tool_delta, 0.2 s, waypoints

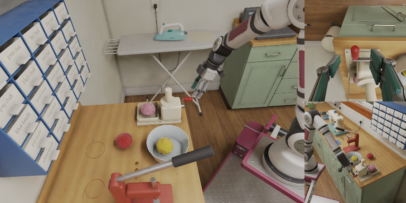R 174 591 700, -39 92 -1, 2 0 -100, 60. Camera 724, -5 68 73, 100 7 0

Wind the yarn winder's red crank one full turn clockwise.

R499500516500500500490
